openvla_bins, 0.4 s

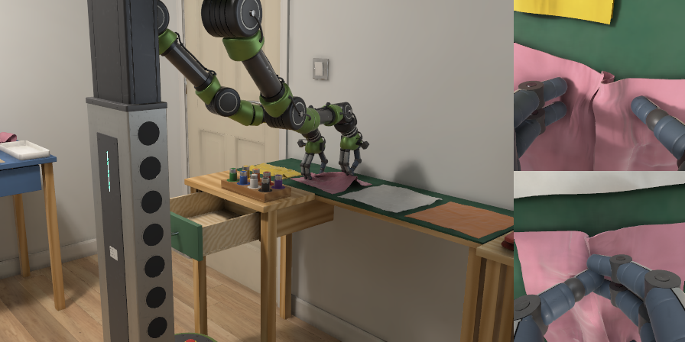R 342 5 2053, -1 97 23, -78 13 -61, 0, tips 0 -5 140, 12 -1 143, -12 -2 145. L 227 13 2197, -1 97 23, 75 -15 64, 56, tips 0 37 145, 12 -36 147, -12 -36 146. Base. Camera 1337, 0 -97 -24

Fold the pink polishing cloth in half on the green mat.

128 128 128 128 128 128 0 128 128 128 128 128 128 128 128 128 128 127 127 128 128 128 103 128 123 127 128 131 129 128 132 128 128 128 128
